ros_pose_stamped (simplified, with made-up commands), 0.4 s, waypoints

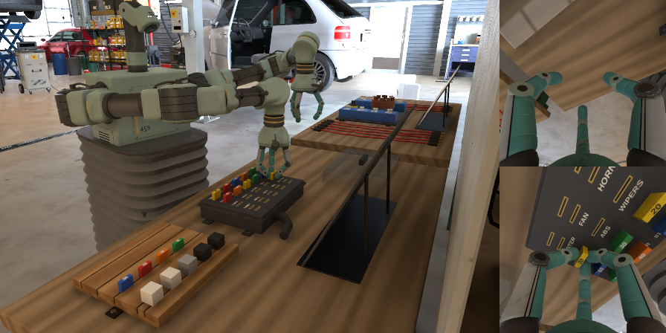R 456 165 926, 0 0 -100, -97 -23 0, 11, tips 0 -15 144, 8 9 143, -8 10 143. L 360 441 1041, 0 0 -100, 24 -97 0, 71, tips 0 43 146, 37 -22 146, -37 -22 146. Base. Camera 1135 -645 1334, -65 68 -34, 72 69 -1
right_pose: {position: {x: 0.4562, y: 0.1647, z: 0.9255}, orientation: {x: 0.783, y: -0.622, z: 0.000, w: 0.002}}
right_gripper: {position: 0.0106}
right_thumb: {thumb_x: 0.0000, thumb_y: -0.0152, thumb_z: 0.1443}
right_index: {index_x: 0.0081, index_y: 0.0094, index_z: 0.1425}
right_middle: {middle_x: -0.0076, middle_y: 0.0096, middle_z: 0.1432}
left_pose: {position: {x: 0.3600, y: 0.4411, z: 1.0410}, orientation: {x: 0.992, y: 0.122, z: 0.000, w: 0.000}}
left_gripper: {position: 0.0708}
left_thumb: {thumb_x: 0.0000, thumb_y: 0.0434, thumb_z: 0.1465}
left_index: {index_x: 0.0375, index_y: -0.0219, index_z: 0.1463}
left_middle: {middle_x: -0.0375, middle_y: -0.0219, middle_z: 0.1463}
base: {forward: 0.0000, left: 0.0000, turn_left: 0.000}

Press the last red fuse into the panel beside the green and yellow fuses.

right_pose: {position: {x: 0.4598, y: 0.1452, z: 0.9606}, orientation: {x: 0.784, y: -0.620, z: 0.001, w: 0.000}}
right_gripper: {position: 0.0139}
right_thumb: {thumb_x: 0.0000, thumb_y: -0.0158, thumb_z: 0.1448}
right_index: {index_x: 0.0103, index_y: 0.0094, index_z: 0.1434}
right_middle: {middle_x: -0.0118, middle_y: 0.0096, middle_z: 0.1441}
left_pose: {position: {x: 0.3599, y: 0.4408, z: 1.0409}, orientation: {x: 0.993, y: 0.117, z: 0.000, w: -0.002}}
left_gripper: {position: 0.0712}
left_index: {index_x: 0.0378, index_y: -0.0220, index_z: 0.1463}
left_middle: {middle_x: -0.0378, middle_y: -0.0220, middle_z: 0.1463}
base: {forward: -0.0001, left: 0.0003, turn_left: 0.000}
